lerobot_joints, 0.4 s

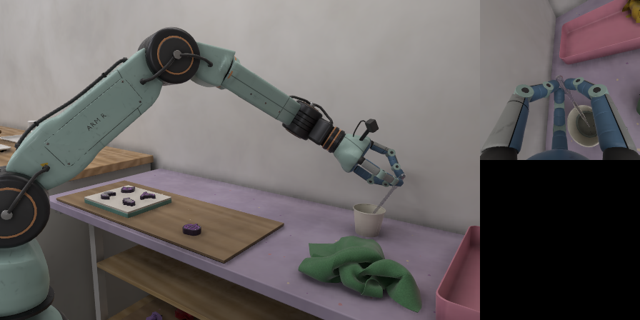R joints 20 32 75 -74 39 -109, 624 -398 138, 35 -80 -48, -63 18 -76, 7, tips 0 -10 146, 14 9 147, -7 3 145. Torso joints 149. Camera -215 -677 357, 72 65 -22, 67 -74 1
{"j1.pos": 20.0, "j2.pos": 32.4, "j3.pos": 75.4, "j4.pos": -73.8, "j5.pos": 38.8, "j6.pos": -109.5, "grip.pos": 5, "thumb_x.pos": 0.0, "thumb_y.pos": -10.3, "thumb_z.pos": 145.9, "index_x.pos": 13.5, "index_y.pos": 8.9, "index_z.pos": 146.9, "middle_x.pos": -7.3, "middle_y.pos": 2.7, "middle_z.pos": 145.2, "t1.pos": 148.9}

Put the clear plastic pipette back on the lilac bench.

{"j1.pos": 21.9, "j2.pos": 32.5, "j3.pos": 66.3, "j4.pos": -63.3, "j5.pos": 40.5, "j6.pos": -123.5, "grip.pos": 0, "thumb_x.pos": 0.0, "thumb_y.pos": -10.1, "thumb_z.pos": 145.9, "index_x.pos": 5.5, "index_y.pos": 4.6, "index_z.pos": 142.8, "middle_x.pos": -2.9, "middle_y.pos": 4.5, "middle_z.pos": 143.9, "t1.pos": 149.0}
